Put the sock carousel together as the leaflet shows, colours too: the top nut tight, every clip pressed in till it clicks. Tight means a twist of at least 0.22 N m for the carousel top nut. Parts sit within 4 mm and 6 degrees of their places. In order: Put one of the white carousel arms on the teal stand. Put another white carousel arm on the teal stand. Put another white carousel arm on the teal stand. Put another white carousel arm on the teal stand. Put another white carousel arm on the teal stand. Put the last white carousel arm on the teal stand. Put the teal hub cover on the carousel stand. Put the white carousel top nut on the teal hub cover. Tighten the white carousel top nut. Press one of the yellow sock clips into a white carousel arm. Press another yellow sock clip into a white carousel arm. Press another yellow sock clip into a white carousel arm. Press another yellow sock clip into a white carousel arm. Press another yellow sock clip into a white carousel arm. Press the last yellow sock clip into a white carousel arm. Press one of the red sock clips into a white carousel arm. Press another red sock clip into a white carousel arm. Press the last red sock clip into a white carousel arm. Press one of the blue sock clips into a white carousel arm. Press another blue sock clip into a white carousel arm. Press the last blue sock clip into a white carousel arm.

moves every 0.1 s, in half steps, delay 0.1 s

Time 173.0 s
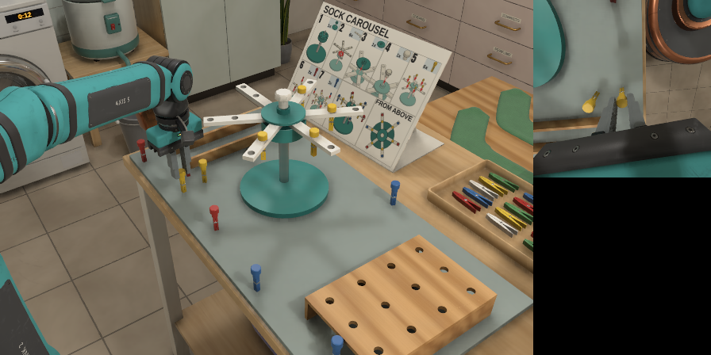C538 R448687496500600500424500435018

hold
hold
R498486499
R498468501
R501436512497496497500
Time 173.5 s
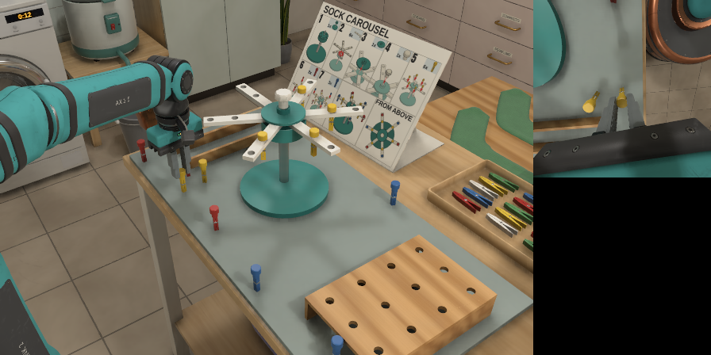C538 R448687496500600500424500435017

R506406523495494495500
R521378532497494497500
R537362529
R554354523502500501500
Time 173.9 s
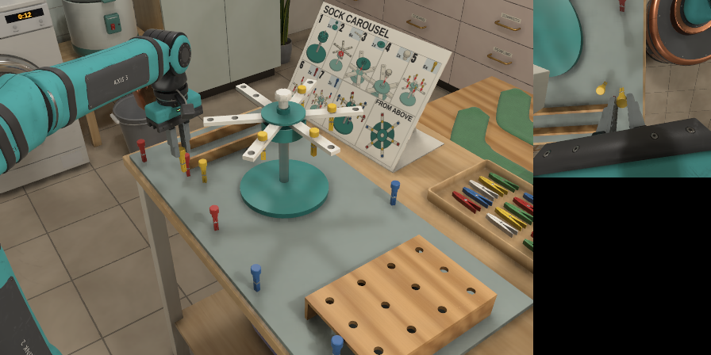C538 R450672500502600498426500432017

R567352517505502503500
R577352510505502505500
R585358502505502505500
R595372483503504503500
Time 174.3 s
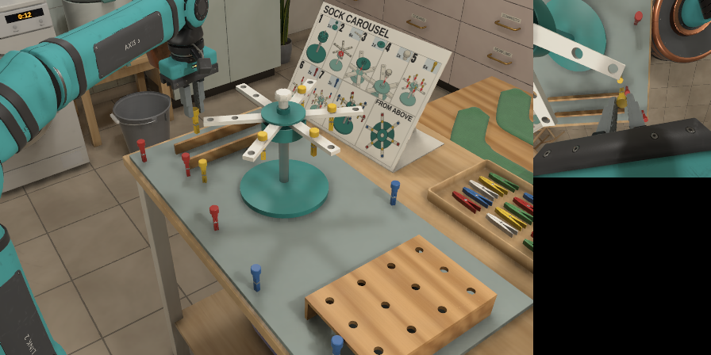C538 R460649503500600501426500433017

R599390461500504500500
R593424446
R578460442497502497500
R552494455497502497500
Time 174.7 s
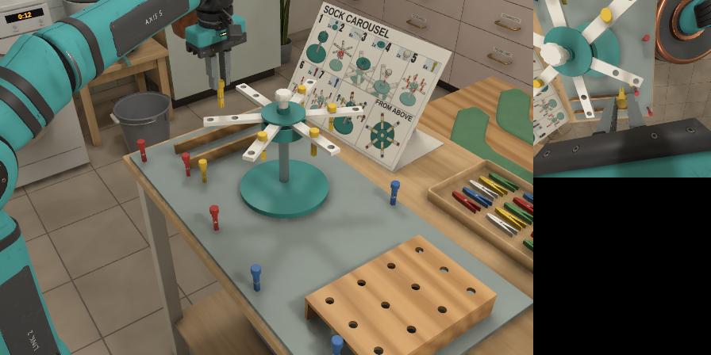C538 R475633498498600502425500434017

R528516472
R510518485
R502512493
hold
